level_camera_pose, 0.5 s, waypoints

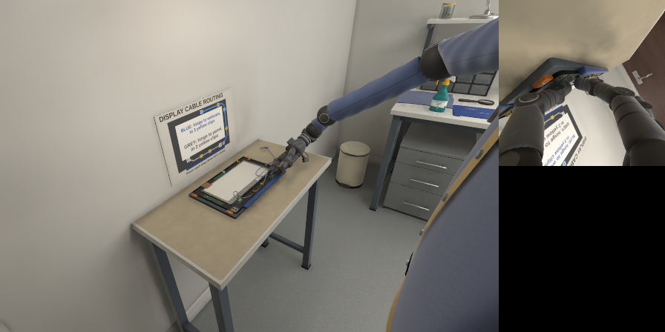R 83 604 948, -72 39 -57, 35 -49 -79, 57, tips 0 -30 180, 15 -4 168, -15 103 172. Base. Camera 1468, -3 52 85, 100 5 0
R521651487428539443535451421057t500500500i500500500m500500500 B500500500

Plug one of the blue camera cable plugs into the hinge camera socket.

R519646486433554449531458415064t500494503i500499500
